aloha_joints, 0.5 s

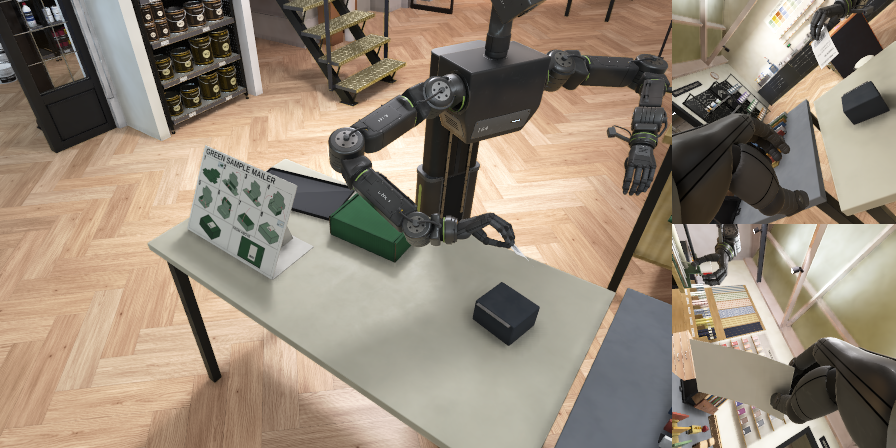R joints 43 78 -60 97 18 43 25, 538 -283 316, 76 51 -40, -6 67 74, 0, tips 13 34 103, 18 45 105, 4 43 104, -10 42 102, -23 43 91. L joints 59 79 -69 131 70 -30 11, 449 176 272, 24 -25 -94, -65 68 -34, 44, tips 13 -11 105, 18 -68 105, 4 -68 105, -11 -68 102, -23 -70 92. Torso joints 802. Base. Camera 1152 -908 1023, -74 27 -62, 37 93 -5
[1.030, 1.374, -1.202, 2.294, 1.227, -0.526, 0.189, 0.54, 0.013, -0.011, 0.105, 0.018, -0.068, 0.105, 0.004, -0.068, 0.105, -0.011, -0.068, 0.102, -0.023, -0.070, 0.092, 0.750, 1.354, -1.052, 1.690, 0.309, 0.746, 0.441, 0.00, 0.013, 0.034, 0.103, 0.018, 0.045, 0.105, 0.004, 0.043, 0.104, -0.010, 0.042, 0.102, -0.023, 0.043, 0.091, 0.802, 0.000, 0.000, 0.000]

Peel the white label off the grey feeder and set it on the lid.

[1.083, 1.072, -1.278, 2.233, 0.996, -0.788, 0.407, 0.54, 0.013, -0.011, 0.104, 0.018, -0.068, 0.105, 0.004, -0.068, 0.105, -0.011, -0.068, 0.102, -0.023, -0.070, 0.092, 0.239, 1.309, -0.715, 2.043, 1.263, 0.429, -0.766, 0.00, 0.014, 0.039, 0.102, 0.017, 0.040, 0.102, 0.004, 0.040, 0.102, -0.010, 0.041, 0.102, -0.023, 0.044, 0.092, 0.802, 0.000, 0.000, 0.000]
